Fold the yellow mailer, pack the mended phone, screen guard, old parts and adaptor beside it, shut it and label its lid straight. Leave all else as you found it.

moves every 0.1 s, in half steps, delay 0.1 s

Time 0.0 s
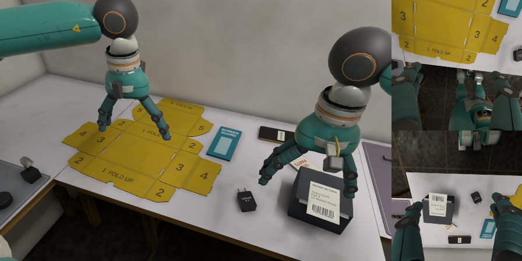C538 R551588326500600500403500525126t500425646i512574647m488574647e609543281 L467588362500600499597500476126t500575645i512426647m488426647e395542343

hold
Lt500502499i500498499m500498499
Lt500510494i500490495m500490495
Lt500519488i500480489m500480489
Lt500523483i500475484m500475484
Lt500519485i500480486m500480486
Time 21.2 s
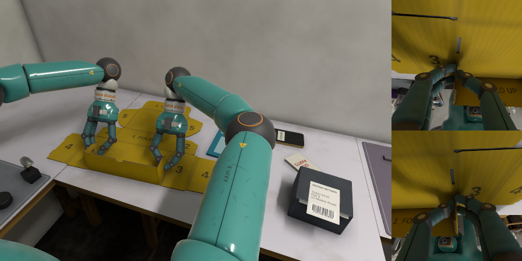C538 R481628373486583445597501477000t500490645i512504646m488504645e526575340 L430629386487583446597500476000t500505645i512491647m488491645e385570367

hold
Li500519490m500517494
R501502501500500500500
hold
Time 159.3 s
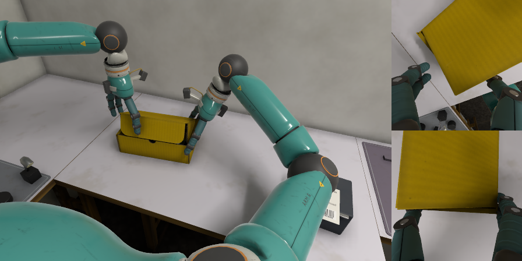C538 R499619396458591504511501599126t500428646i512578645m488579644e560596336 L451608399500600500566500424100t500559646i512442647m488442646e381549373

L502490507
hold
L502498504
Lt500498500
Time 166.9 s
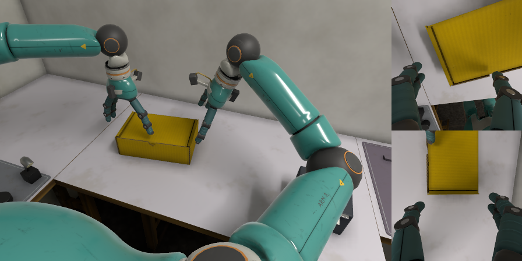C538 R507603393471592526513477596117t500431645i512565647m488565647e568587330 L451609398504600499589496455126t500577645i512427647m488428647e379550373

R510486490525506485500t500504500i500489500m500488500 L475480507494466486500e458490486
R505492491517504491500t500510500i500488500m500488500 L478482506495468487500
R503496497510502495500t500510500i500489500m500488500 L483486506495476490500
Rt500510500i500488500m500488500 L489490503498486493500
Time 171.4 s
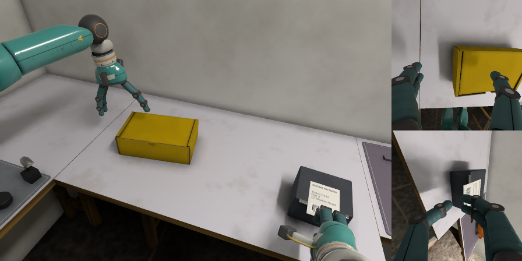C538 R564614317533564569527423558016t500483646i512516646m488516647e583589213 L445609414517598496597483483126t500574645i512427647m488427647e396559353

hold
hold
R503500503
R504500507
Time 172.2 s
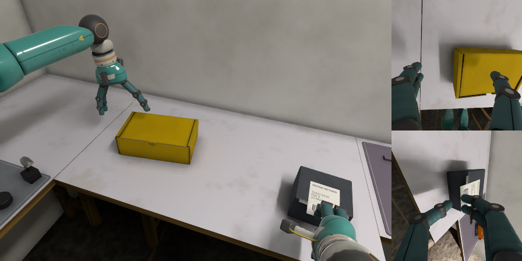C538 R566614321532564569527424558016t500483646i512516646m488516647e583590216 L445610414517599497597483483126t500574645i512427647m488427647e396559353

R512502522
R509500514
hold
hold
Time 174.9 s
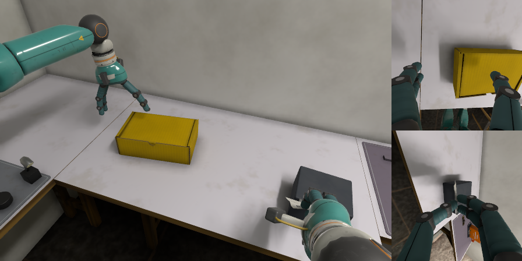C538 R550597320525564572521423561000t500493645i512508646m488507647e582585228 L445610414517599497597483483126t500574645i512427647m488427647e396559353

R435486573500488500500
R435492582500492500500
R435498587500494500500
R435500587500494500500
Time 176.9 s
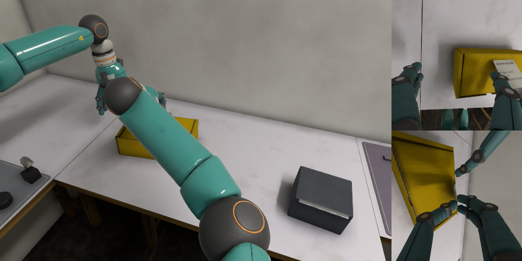C538 R474600396514564575511424564000t500493645i512508646m488507647e512580295 L445610414517599497597483483126t500574645i512427647m488427647e396559353

R498534487
R498532482
R498524485e511526497
R498516490
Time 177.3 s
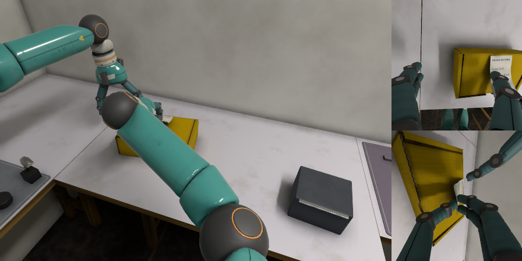C538 R473607393513564575511423563000t500493645i512508646m488507647e515585295 L445610414517598497597483483126t500574645i512427647m488427647e396559353

R500510494
hold
R500500500
hold
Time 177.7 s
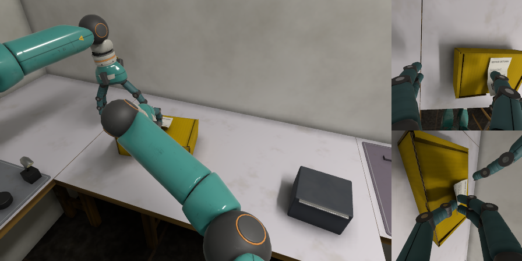C538 R473608392513564575511423563000t500493645i512508646m488507647e515586295 L445610414517598497597483483126t500574645i512427647m488427647e396559353

hold
hold
R500500500500502500500t500503499i500495498 L508502500
Re501488501 L518506501
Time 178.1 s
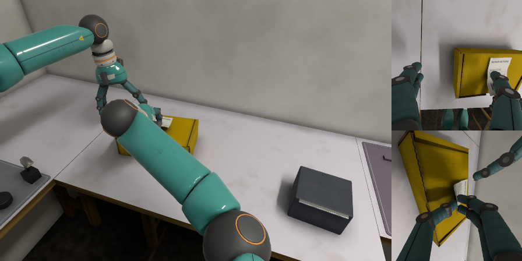C538 R473608392514564575512423563000t500493645i512508646m488507647e515586295 L446610414517598497597483483126t500574645i512427647m488427647e396559353

R500500500500504500500 L533512500
Re497484503 L544518500
L544522500
L537526501
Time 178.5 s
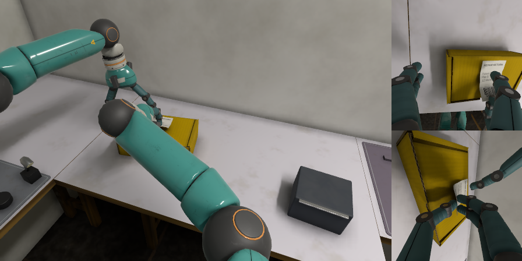C538 R473608392515564575513423563000t500493646i512507646m488507647e515583295 L454613414517599497597483483126t500574645i512427647m488427647e403561353

L524526501
L511526500
L503524500
L500518500
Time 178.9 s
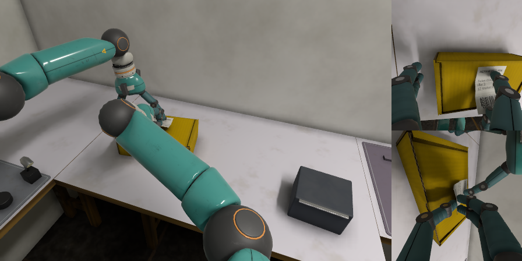C538 R473608392515564575513423563000t500493646i512507646m488507647e515583295 L457618414517598497597482483126t500575645i512427647m488427647e406564354

L500514500
Lt500498501
hold
Lt500497502
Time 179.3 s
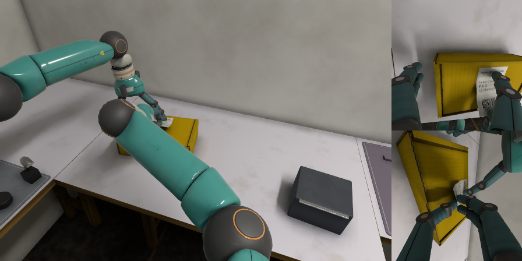C538 R473608392515564575513423563000t500493646i512507646m488507647e515583295 L457619414519598497597481483126t500576644i512427647m488427647e405564354

Rt500503499i500498499m500497499 Lt500496502
Rt500501500i500499500m500499500 L503512500
Rt500499500i500501500m500501500 L503516500t500496502
Rt500498500i500502500m500502500 L500518500t500496502
R500500503t500496500i500504500m500504500 L500520500
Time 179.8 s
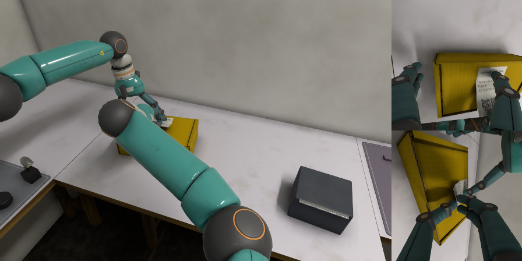C538 R473608392515564575513423563000t500492646i512508646m488508647e515583295 L457619414520598497597480483126t500576645i512427647m488427647e404565354

R500498503t500495500i500505500m500505500 Lt500494502
Rt500489499i500509500m500509499
R498498493497500500500t500490499i500506500 Lt500493502
R498498482494498500500t500491498 Lt500493503
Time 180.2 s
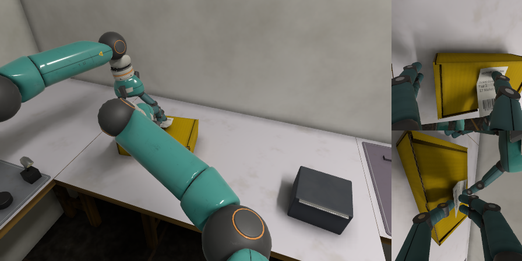C538 R473608392515564575513423563013t500484646i512514646m488514647e515583295 L457619414521598497596479483126t500576645i512427647m488427647e404565354

R495494470493498502500i500502500m500502500 Lt500492503
R493494466493498502500t500499499 Lt500491504
R498498476493498502500t500503500 Lt500490504
R501500484494498500500t500504501
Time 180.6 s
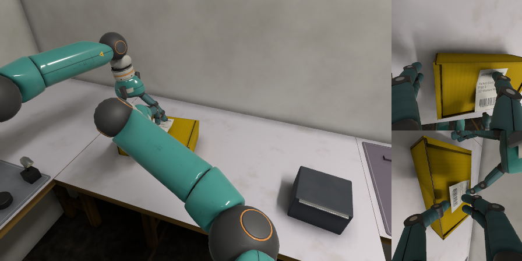C538 R471607386514568572513427567022t500478645i512517646m488517646e518582294 L458620414520598497596479483126t500577644i512427647m488427647e404565354

R501500493 Lt500489504
hold
Lt500488505
Lt500488505
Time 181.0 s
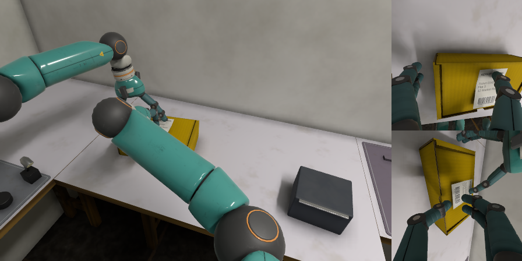C538 R471607384513569571512428568018t500482645i512517646m488517646e519582294 L458620414521598497596479483126t500577644i512427647m488427647e404565354

Lt500487505
hold
R499502504 Lt500487504
hold
Lt500487504
Lt500487504
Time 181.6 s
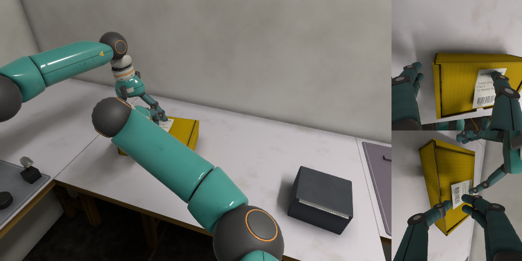C538 R471607384513569571512428568018t500482645i512517646m488517646e519582294 L458619414521598497596479483126t500575645i512427647m488427647e404565354

hold
Lt500487504
R504500498499500501500t500491500i500509500m500509500 L494512503t500486504
R510498493t500483500i500517500m500517500 L494502503t500486505
R522492482494500503500t500476500i500525500m500524500 L493492496500500508500
R534486466493500504500t500481500m500520500 L489488479e479474497
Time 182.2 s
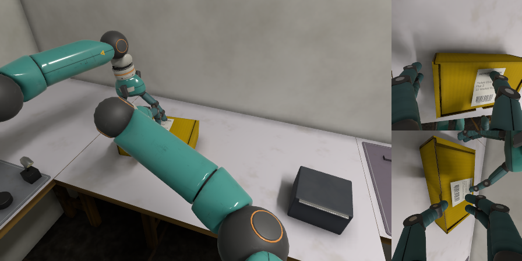C538 R474606382512571570513429569046t500468646i512530647m488531647e522582294 L458618413519598497596480483126t500570647i512427647m488427647e404564354

R545480454492502506500 L489496468500502506500t500492502e462478494
R550478449490502507500 L492510465t500497501
R555478450489504506500m500502500 L495520476500500503500t500501500
R558480453488508508500e550498478 L497528489t500502499
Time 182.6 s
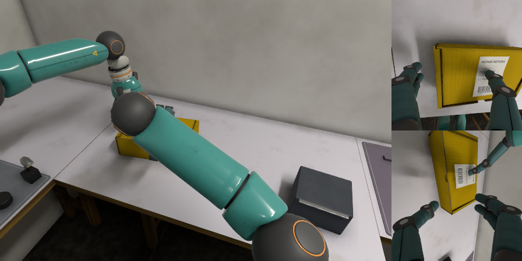C538 R484601371510575565518434573069t500456646i512542646m488543647e535581289 L456618408519598498597481483123t500566648i512427647m488427647e396561353

R562480457488512508500e543498480 L498524493t500502499
R568482462486516506500e542494479 L501512493t500502499
R568482465486516506500e537490480 L502502486t500501500
R568480465486516506500e535488480 L500494473t500501500
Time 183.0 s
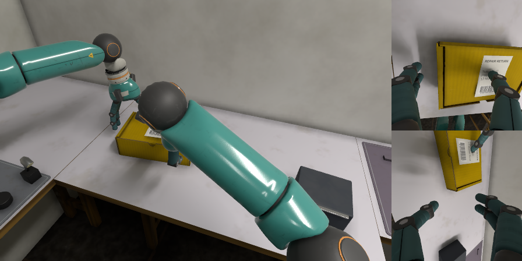C538 R498597362511582557529443577069t500456646i512543646m488543647e544580285 L456618406519598497597480483126t500571646i512427647m488427647e394561353

R565480465486518506500e535480478 L496498472t500501500
R560482468488518508500e540460472 L496514480t500501500
R550486476490514505500e537460472 L498524490t500502499
R535492483492508503500e525474479 L498524496
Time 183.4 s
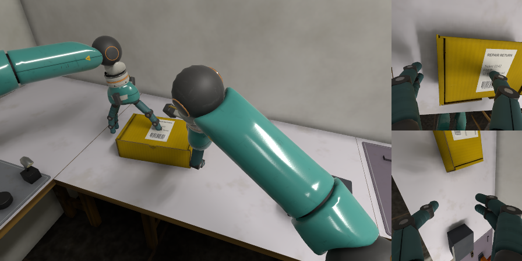C538 R511593354514587548541451577069t500456646i512543646m488543647e552573279 L455619402519598497597481483126t500574645i512427647m488427647e390560352

R518496492e508480491 L501514496
R507498498497502500500e505494494 L503494494t500498501
R503502500 L501488484
L495492470t500498501
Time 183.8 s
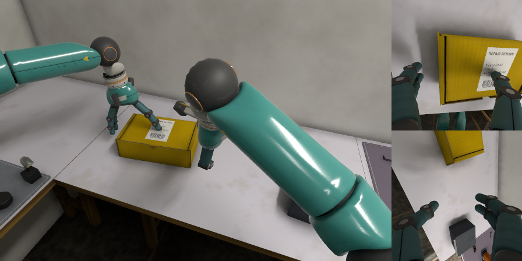C538 R514593353514588545543453578069t500456646i512543646m488543647e553571277 L455619401518598497597481483126t500575645i512427647m488427647e390559352

L495502470
L498522485t500499500
L500526497
L499522499t500499501
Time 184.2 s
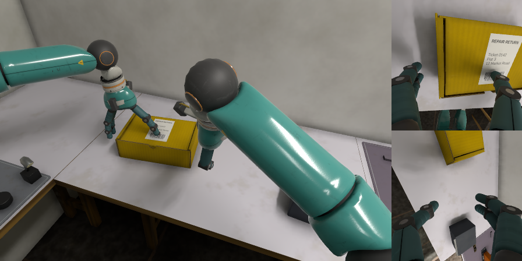C538 R513593353514588545542453578069t500456646i512543646m488543647e553571278 L454619397518598497597481482126t500575645i512427647m488427647e386559351

L501520499
hold
Lt500495502
Lt500495503
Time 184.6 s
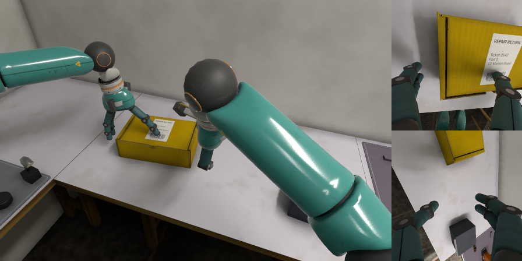C538 R513593353514588545542453578069t500456646i512543646m488543647e553571278 L454620397521598497596479483126t500577644i512427647m488427647e385560351

Lt500494503
Lt500494503
hold
Lt500493502
R503500503
hold
Lt500493503
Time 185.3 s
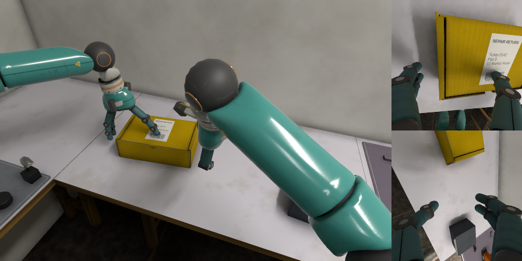C538 R514593353514588545542453578069t500456646i512543646m488543647e553571278 L454620397521598497596479483126t500575645i512427647m488427647e385560351

hold
L500516500
R501502501 L501508499t500492503
L501496499
L500476500t500492503
L494454500
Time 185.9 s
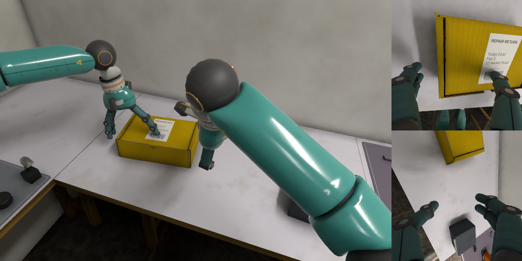C538 R514593353514588545542453578069t500456646i512543646m488543647e553571278 L454619397519598496597481482126t500572646i512427647m488427647e385559351

L480440498506500503500t500500501
L462438497508500500500t500505498
L440444497511498500500t500506498
L426448497514498499500t500504498
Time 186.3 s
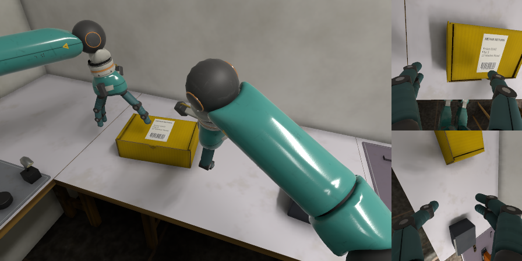C538 R514593353514588545542453578069t500456646i512543646m488543647e553571278 L446605396518598502597483482126t500572647i512427647m488427647e378554348

L421450497515498498500e425482463
L425456496514498497500
L443468496510498498500
L466480498506498500500
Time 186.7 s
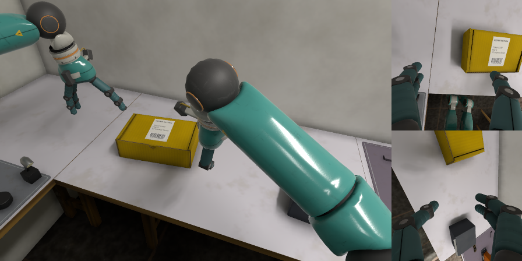C538 R514593353514588545542453578069t500456646i512543646m488543647e553571278 L431595396520597513597483482126t500574646i512427647m488427647e364552341

L486490501
hold
L500500500
hold
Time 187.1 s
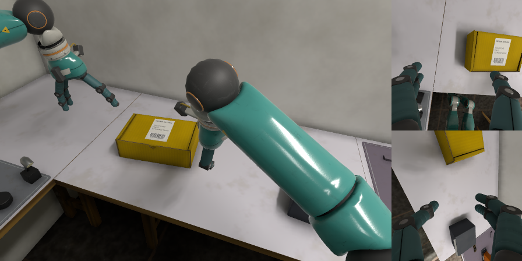C538 R514593353514588545542453578069t500456646i512543646m488543647e553571278 L429594396520597514597483482126t500574646i512427647m488427647e362552340

hold
hold
hold
hold
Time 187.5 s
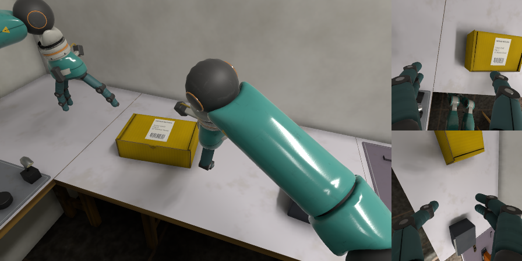C538 R514593353514588545542453578069t500456646i512543646m488543647e553571278 L429594396520597514597483482126t500574646i512427647m488427647e362552340

hold
hold
hold
hold
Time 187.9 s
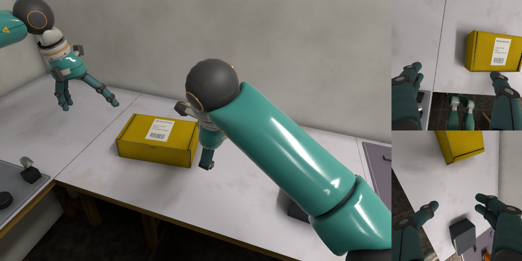C538 R514593353514588545542453578069t500456646i512543646m488543647e553571278 L429594396520597514597483482126t500574646i512427647m488427647e362552340

done
